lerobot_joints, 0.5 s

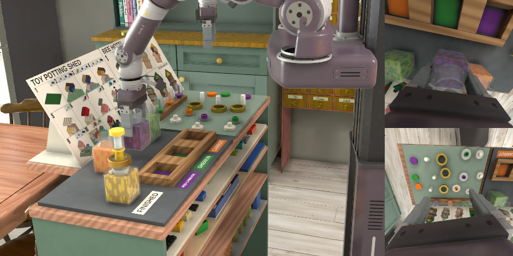R joints 32 20 22 107 0 32 -32, 365 -378 1135, 0 0 -100, 0 100 0, 94. L joints -16 66 11 67 0 36 4, 540 47 972, 1 0 -100, 21 98 0, 74. Torso joints 903. Base. Camera 120 1490 1534, 16 -92 -36, -99 -15 -4
{"right_j1.pos": 31.9, "right_j2.pos": 19.7, "right_j3.pos": 21.6, "right_j4.pos": 107.0, "right_j5.pos": 0.1, "right_j6.pos": 31.7, "right_j7.pos": -31.9, "right_grip.pos": 100, "left_j1.pos": -16.3, "left_j2.pos": 65.8, "left_j3.pos": 10.7, "left_j4.pos": 67.1, "left_j5.pos": 0.2, "left_j6.pos": 35.6, "left_j7.pos": 3.7, "left_grip.pos": 79, "t1.pos": 902.8, "forward.pos": 0.0, "left.pos": 0.0, "turn_left.pos": 0.0}

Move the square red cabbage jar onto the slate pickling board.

{"right_j1.pos": 31.9, "right_j2.pos": 19.8, "right_j3.pos": 21.6, "right_j4.pos": 106.9, "right_j5.pos": 0.0, "right_j6.pos": 31.7, "right_j7.pos": -31.9, "right_grip.pos": 100, "left_j1.pos": -7.5, "left_j2.pos": 49.9, "left_j3.pos": 21.2, "left_j4.pos": 88.7, "left_j5.pos": 0.2, "left_j6.pos": 20.0, "left_j7.pos": -5.1, "left_grip.pos": 64, "t1.pos": 902.9, "forward.pos": -0.1, "left.pos": -0.1, "turn_left.pos": 0.0}
